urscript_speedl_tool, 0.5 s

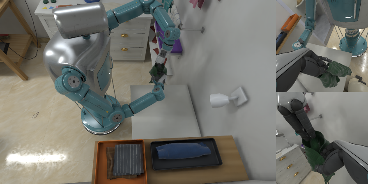R 189 816 639, -41 45 79, 89 0 47, 27, tips 15 26 124, 21 67 125, 4 68 125. L 199 726 657, 13 95 28, 42 -31 85, 0, tips 15 -44 124, 24 -48 125, 4 -47 126. Base. Camera 1079, 7 86 51, 100 -8 0

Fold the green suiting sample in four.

speedl(in_tool([0.008, -0.016, 0.005, 0.00, 0.00, 0.00]), a=5) # right
rq_move(200) # right
set_thumb([0.002, 0.013, -0.002]) # right
set_index([0.000, -0.008, -0.001]) # right
set_middle([0.000, -0.005, -0.001]) # right
speedl(in_tool([0.000, 0.000, 0.000, 0.00, 0.00, 0.00]), a=5) # left
rq_move(255) # left
set_thumb([0.000, 0.000, 0.000]) # left
set_index([0.000, 0.000, 0.000]) # left
set_middle([0.000, 0.000, 0.000]) # left
set_base([0.000, 0.000, 0.000])
